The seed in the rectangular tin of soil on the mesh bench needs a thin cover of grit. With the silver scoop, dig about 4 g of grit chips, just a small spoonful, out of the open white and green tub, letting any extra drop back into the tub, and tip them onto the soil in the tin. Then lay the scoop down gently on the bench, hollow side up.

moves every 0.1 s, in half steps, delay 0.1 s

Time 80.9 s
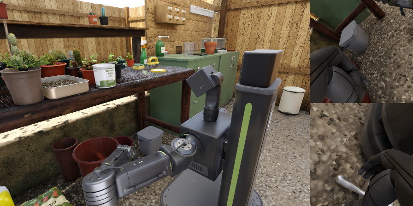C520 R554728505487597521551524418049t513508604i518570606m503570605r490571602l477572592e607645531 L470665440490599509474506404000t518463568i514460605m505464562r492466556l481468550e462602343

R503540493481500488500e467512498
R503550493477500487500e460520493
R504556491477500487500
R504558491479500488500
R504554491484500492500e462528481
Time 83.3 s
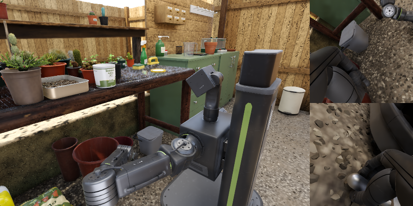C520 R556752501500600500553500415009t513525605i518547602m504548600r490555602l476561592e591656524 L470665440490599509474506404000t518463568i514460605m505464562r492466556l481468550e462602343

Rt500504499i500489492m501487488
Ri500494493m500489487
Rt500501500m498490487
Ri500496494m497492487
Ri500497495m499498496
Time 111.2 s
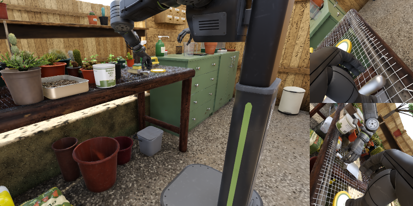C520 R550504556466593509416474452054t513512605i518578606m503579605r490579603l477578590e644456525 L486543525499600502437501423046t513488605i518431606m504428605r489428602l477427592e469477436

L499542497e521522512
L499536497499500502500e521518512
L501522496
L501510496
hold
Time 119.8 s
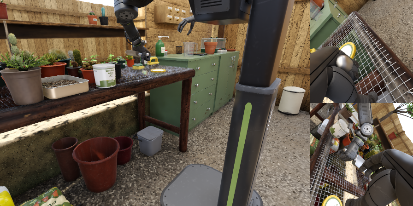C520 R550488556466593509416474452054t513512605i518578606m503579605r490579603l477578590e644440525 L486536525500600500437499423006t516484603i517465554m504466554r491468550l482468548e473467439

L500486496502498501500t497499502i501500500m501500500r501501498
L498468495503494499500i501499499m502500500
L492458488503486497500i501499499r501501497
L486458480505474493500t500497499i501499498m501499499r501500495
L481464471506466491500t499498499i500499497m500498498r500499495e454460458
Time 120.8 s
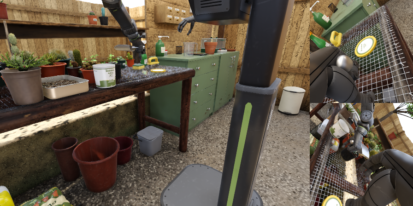C520 R550488556466593509416474452054t513512605i518578606m503579605r490579603l477578590e644440525 L481525518507599508469510405004t514482604i517465554m505466554r492469550l482468548e460453427

L489484461505462487500t504500500i501500498m499500498r500497498e482460474
Re497500503 L489484463505462487500t493498500i501499497m499499497r500497496e470524441
L486486464504460489500t489498500i501499496m500498497r500497495e464570422
L480486464506458491500e472572424
L480486462508458490500e481564433
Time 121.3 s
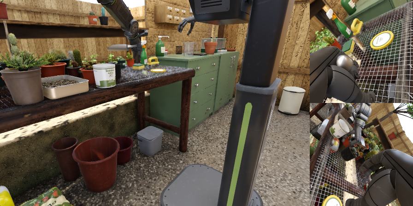C520 R550488556466593509416474452054t513512605i518578606m503579605r490579603l477578590e644439525 L478522511512598515500515401004t512482604i518464554m504466554r492468550l482468548e455449417

L485490462508458490500i499501499m501500500r500501499e487558435
L487492461508456490500i498501499r500501498e493556441
L488494459508456490500t501500500m502499500r499501497e498552445
L488496459508458490500i499500498m501498499r499500495e501548449
L489498457508458490500i500500497m501497498r500498495e503542454
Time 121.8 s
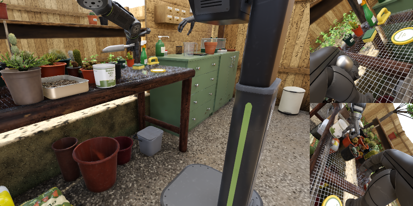C520 R550488556466593509416474452054t513512605i518578606m503579605r490579603l477578590e644440525 L475520503513596524531519407003t510482604i517465555m505467555r492469550l482469548e452463402

L491500458506458490500i501499496m500497497r500497495
L493498458506458490500
L493498463506464491500
L495498470505472493500
L495500479503480497500
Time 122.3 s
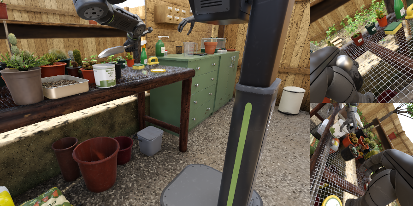C520 R550488556466593509416474452054t513512605i518578606m503579605r490579603l477578590e644439525 L472519494512593534562520424004t510482604i517465554m506465554r491469549l482468548e453471392

hold
L500500494500496500500
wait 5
L501500498
hold
hold
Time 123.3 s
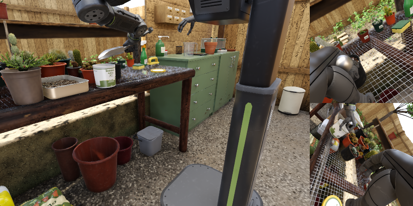C520 R550488556466593509416474452054t513512605i518578606m503579605r490579603l477578590e644439525 L472520493511593536567520429005t510482604i517465554m506465554r491469549l482468548e454473390

hold
L496490494502500494500
L491480490508500486500
L484466485515500478500
L478458480520500471500
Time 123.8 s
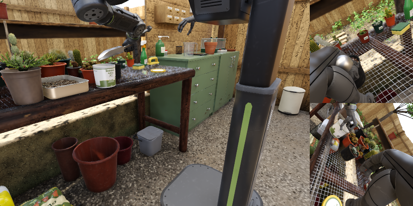C520 R550488556466593509416474452054t513512605i518578606m503579605r490579603l477578590e644439525 L471518492516591538568518429005t510482604i517465554m506465554r491469549l482468548e454473389

L474452479522500466500
L474450479524502462500e495472447
L473450481524502462500e496472449
L473450481525500463500e499474454
L475452482524500462500
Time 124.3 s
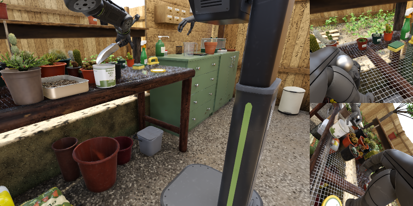C520 R550487556466593509416474452054t513512605i518578606m503579605r490579603l477578590e644439525 L466507489539575553572511432005t510482604i517465554m506465554r491469549l482468548e453468377

L476454480524502462500
L476454480523502464500
L476456480523500464500
L477462482523500464500
L477466482523500464500
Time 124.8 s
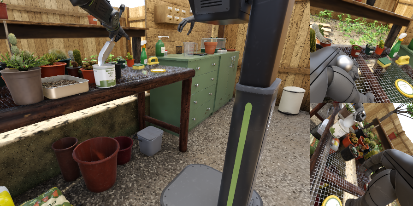C520 R550487556466593509416474452054t513512605i518578606m503579605r490579603l477578590e644440525 L462497485556553564574504432005t510482604i517465554m506465554r491469549l482468548e453462368

L474470483525500465500
L473476481525500465500
L473488481522500466500
L474502479520500465500
L474520479519500467500
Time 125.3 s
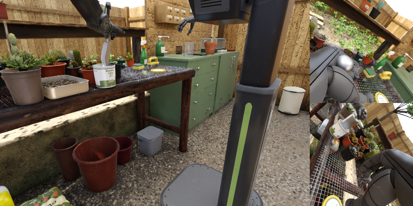C520 R550488556466593509416474452054t513512605i518578606m503579605r490579603l477578590e644440525 L456490482567519572574495432005t510482604i517465554m506465554r491469549l482468548e451449368

L474538479521500469500
L481554484516500476500
L489564489510500485500
L500564496504500495500
L506558500499500504500
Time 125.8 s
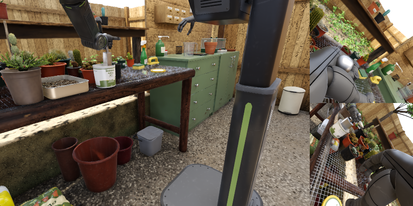C520 R550487556466593509416474452054t513512605i518578606m503579605r490579603l477578590e644439525 L451498479569498572572490431005t510482604i517465554m506465554r491469549l482468548e451455372

L513542505490500513500
L516528508484500524500
L520520510480500529500
L520522510479500531500
L516526508479500532500i500501500m498503499r500499500
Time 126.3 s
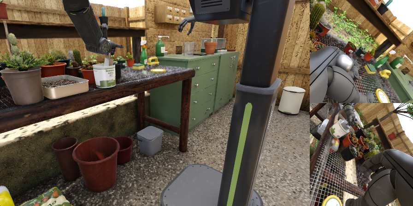C520 R550487556466593509416474452054t513512605i518578606m503579605r490579603l477578590e644439525 L454508480569510572573493432005t510482604i517465553m506465554r492469550l482468548e451459375

L514532508479500532500m497504499r500498500
L511536504479498532500m496504498r500497499e504516495
L514538503481498531500i499499498m497502497r500497498e508532490
L514534503482500529500m500499497r500497496e515554482
L521530506483504526500i499498497m503496498r500497495e532592472
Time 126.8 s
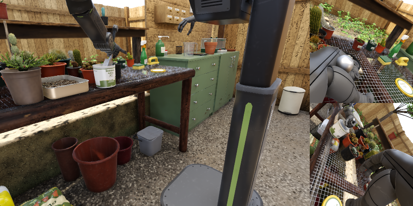C520 R550488556466593509416474452054t513512605i518578606m503579605r490579603l477578590e644440525 L458516483561541568574501433003t510482604i517465555m502469553r492468551l482469548e452461374

L523522507483504526500e549616468
L521510506483500528500i501501499m502497501r500500499e554610476
L520502508481496531500i502501498m502497501r500501498e545586494
L521498512481496531500i502502498m502496501r499501497e531558510
L522502515481498533500i502501496m501497499r499500496
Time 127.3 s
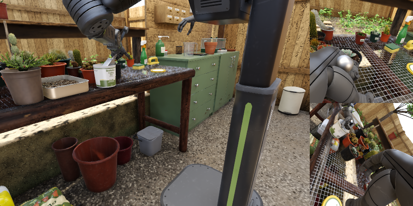C520 R550487556466593509416474452054t513512605i518578606m503579605r490579603l477578590e644439525 L462520485553560560572505431004t510482604i518465555m505466555r492469551l482468548e461483369

L523510513481500531500i500501496m499498498r499498495
L523516511481500533500i499499495m498501496r500497495
L522520511481500533500
L520522510481500533500
L518524509481500533500i499499500m500503499r500498500
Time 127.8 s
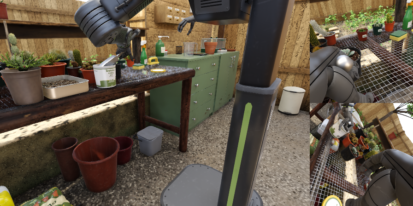C520 R550487556466593509416474452054t513512605i518578606m503579605r490579603l477578590e644439525 L466524488533581548570513430005t510482604i518465553m504464554r491469549l482468548e464490374

L517524507480500535500i499498501m500505500
L515524506477500536500i499497501m500505499r500497500
L513520505477500536500i500498499r501497498
L513512505477500536500i500499497m500499498r501497497
L511502504479500532500i501501496m501495498r500497495
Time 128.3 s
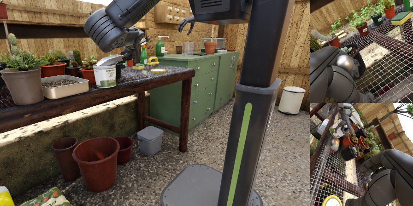C520 R550487556466593509416474452054t513512605i518578606m503579605r490579603l477578590e644439525 L469530490509594533566519427003t510482604i517463555m504470554r492468551l482468548e466494382

L509494504483500526500
L506490500489500517500i500502499m500497501r499501498
L504492500i500503498m499497500r499501497
Lm499497500r498501496
Li500502496m499497498r499500495
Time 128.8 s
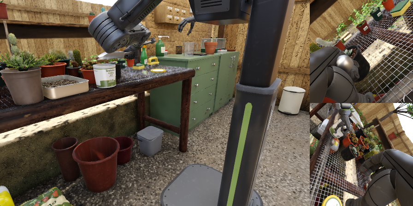C520 R550488556466593509416474452054t513512605i518578606m503579605r490579603l477578590e644439525 L470530491495597524563521425004t510482604i517465554m504466555r491469550l482469548e467495389

Li500501496m499498497r499499495
Li500499496m500500496r500497495
hold
hold
Li500499500m501502500r501498500
